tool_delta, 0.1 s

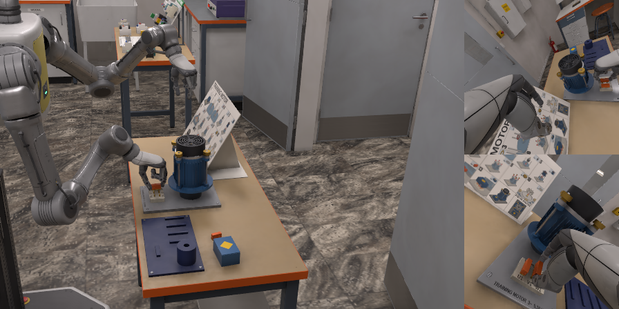R -232 900 1635, 14 99 2, 97 -14 21, 16, tips 14 25 134, 17 68 135, 7 48 68, -11 46 60. L -162 657 1908, 0 100 -1, -78 0 63, 26, tips 14 -22 134, 16 -80 135, 7 -47 80, -11 -43 71. Base. Camera 963, 2 43 90, 100 -4 0

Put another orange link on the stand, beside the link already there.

R500501501502499501485t502521495i503481493m500500500r500499500 L500500500500500500499t500500500i500501500m500500499r500500500 B500500500
